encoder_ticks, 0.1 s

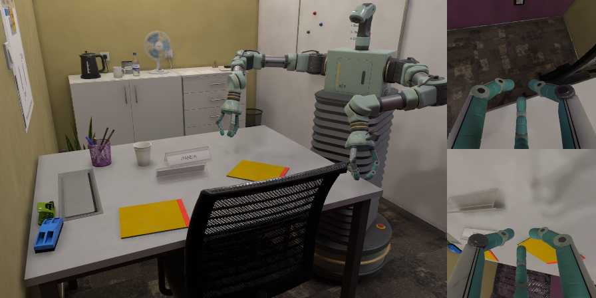R joints 97 59 -109 94 100 -62 -57, 595 -362 112, 41 11 -91, -37 93 -5, 30, tips 0 -23 147, 20 12 147, -19 11 146. L joints 89 33 -100 85 -151 94 20, 663 260 109, 44 30 -85, 89 -25 38, 30, tips 0 23 147, 20 -11 147, -20 -12 146. Torso joints 300. Base. Camera 1808 582 625, -73 -58 -36, -62 78 0
3155,2717,803,3117,3181,1340,1400,30,0,-23,147,20,12,147,-19,11,146,3061,2419,907,3014,330,3118,2274,30,0,23,147,20,-11,147,-20,-12,146,300,0,0,2048

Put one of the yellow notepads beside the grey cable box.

3128,2680,832,3059,3229,1357,1219,30,0,-23,146,20,12,147,-20,11,146,3089,2345,860,3001,369,3116,2292,30,0,23,147,20,-12,147,-20,-12,146,303,0,0,2048
